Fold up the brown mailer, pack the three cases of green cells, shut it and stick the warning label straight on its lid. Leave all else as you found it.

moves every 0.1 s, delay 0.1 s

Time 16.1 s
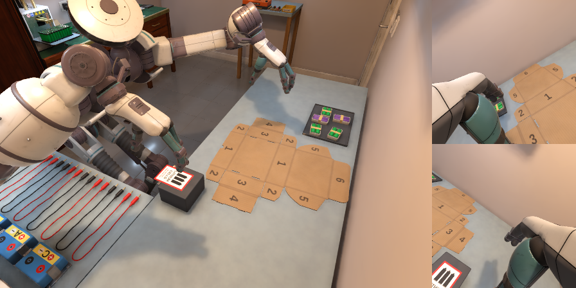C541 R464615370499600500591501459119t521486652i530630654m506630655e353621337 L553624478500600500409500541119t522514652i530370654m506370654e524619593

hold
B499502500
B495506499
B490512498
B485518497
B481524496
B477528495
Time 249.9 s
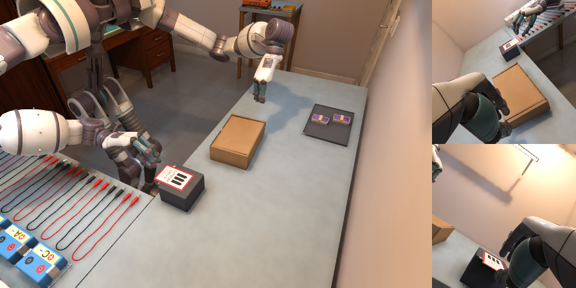C541 R444661408566567465559426468026t522535653i529582655m506581654e310590376 L548642487504599510538490592014t522459653i530425655m506425654e509633591

hold
hold
hold
R500509500497500494500
R501518501494500489500
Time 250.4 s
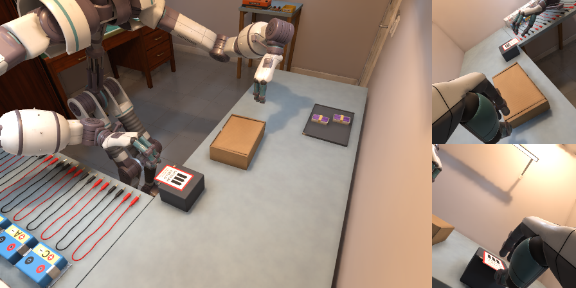C541 R444661408567565464557424469026t522535653i529582655m506581654e310592376 L548642487504599510538490592014t522459653i530425655m506425654e509633591

R503521500493500488500
R507515498495500491500e510525502
R511508495497500494500
R515503493498500497500
R516502492499500498500
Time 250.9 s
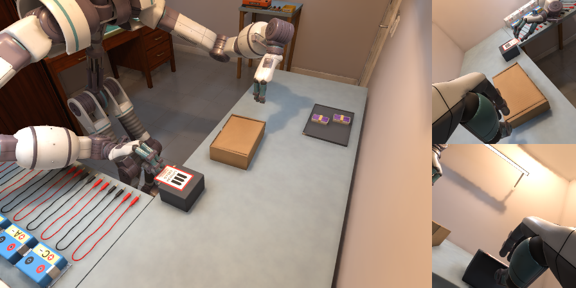C541 R449667406576551460545414476026t522535653i529582655m506581654e315604378 L548642487504599510538490592014t522459653i530425655m506425654e509633591

R515502493
R509501495
hold
hold
hold
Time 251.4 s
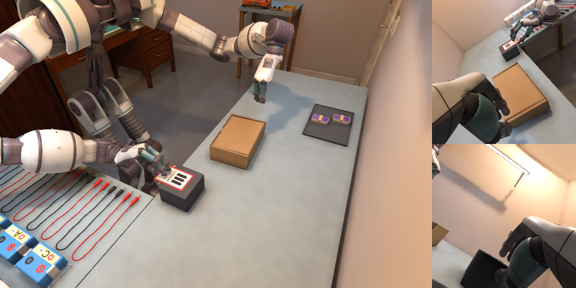C541 R453668404576550460544414476026t522535653i529582655m506581654e316607378 L548642487504599510538490592014t522459653i530425655m506425654e509633591

Rt500501500i500498500m500498500
Rt500505500i500495500m500495500
hold
Ri500495500m500495500
Rt500504500i500495500m500495500
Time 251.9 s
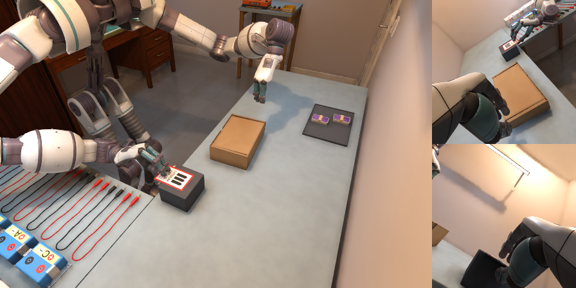C541 R453668404576550460544414476017t522539653i529577655m506576654e316607378 L548642487504599510538490592014t522459653i530425655m506425654e509633591

Ri500495500m500495500
Rt500504500i500494500m500495500
Rt499504500i500494500m500495500
Rt499504500i500494500m500495500
Rt500504500i500499499m500500499
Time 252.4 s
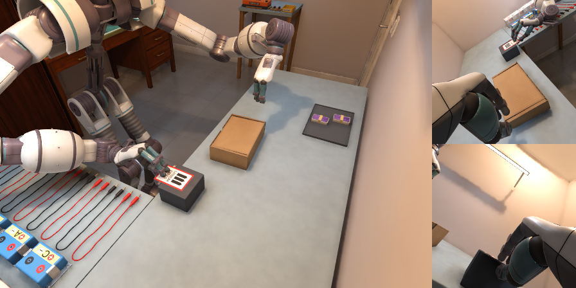C541 R453667404576550460544414476005t521544653i529570655m506570655e316607378 L548642487504599510538490592014t522459653i530425655m506425654e509633591

Rt500504500m500501499
Rt500505500
Rt500505500
Rt500501500
Rt501506498i500495499m500497499
